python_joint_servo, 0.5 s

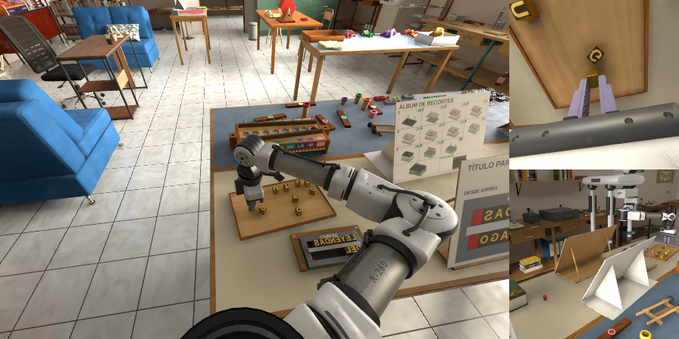R joints 66 90 -93 116 88 -88 -46, 677 -60 50, 1 0 -100, -99 -12 -1, 15. Torso joints 612. Base. Head -8 43. Camera 252 -12 608, 72 -10 -69, -14 -99 0
arm.servo_j([1.152, 1.563, -1.617, 2.033, 1.534, -1.528, -0.807])
arm.gripper.move(0.015)
torso.move(0.612)
base.move(0.000, 0.000, 0.000)
head.move(-0.141, 0.755)

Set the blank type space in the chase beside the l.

arm.servo_j([1.143, 1.567, -1.595, 2.033, 1.548, -1.547, -0.799])
arm.gripper.move(0.000)
